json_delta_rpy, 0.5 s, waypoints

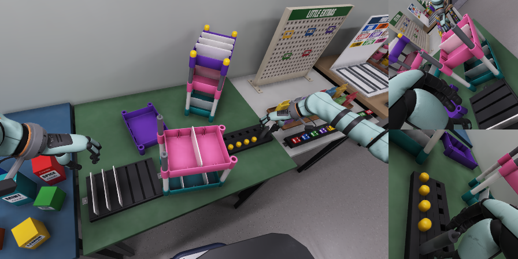R 544 -304 849, 0 0 -100, 50 87 1, 31, tips 13 17 104, 18 61 106, 3 61 105. L 403 337 1018, 0 0 -100, -42 91 0, 21, tips 13 -22 105, 18 -56 105, 3 -56 105. Base. Camera 154 175 1437, 58 -22 -79, -22 -97 11

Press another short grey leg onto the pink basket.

{"right": {"position": {"x": 0.4, "y": 2.4, "z": -0.1}, "rotation": {"roll": 0.0, "pitch": 0.1, "yaw": 0.3}, "grip": 0.38, "thumb": {"thumb_x": 0.4, "thumb_y": 0.7, "thumb_z": -0.1}, "index": {"index_x": 0.0, "index_y": -0.1, "index_z": 0.0}, "middle": {"middle_x": 0.0, "middle_y": 0.5, "middle_z": -0.3}}, "left": {"position": {"x": 0.1, "y": 0.5, "z": -0.3}, "thumb": {"thumb_x": -0.1, "thumb_y": 0.0, "thumb_z": 0.0}, "middle": {"middle_x": 0.0, "middle_y": -0.2, "middle_z": 0.1}}, "base": {"forward": 0.3, "left": 0.0, "turn_left": 0.0}}
